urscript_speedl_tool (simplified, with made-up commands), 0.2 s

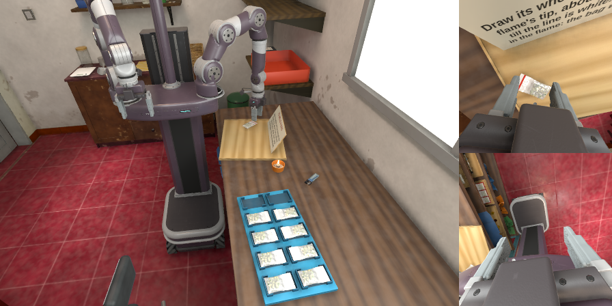R -375 461 866, 0 100 0, -100 0 -10, 94. L 124 702 1238, -1 100 1, -53 0 -85, 54. Base. Camera 785, -3 61 79, 100 4 0

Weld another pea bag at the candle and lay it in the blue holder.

right: speedl(in_tool([0.000, 0.000, 0.000, 0.00, 0.00, 0.00]), a=5)
right: rq_move(0)
left: speedl(in_tool([-0.032, 0.001, 0.000, 0.00, 0.02, -0.67]), a=5)
left: rq_move(109)
set_base([0.000, 0.000, 0.00])
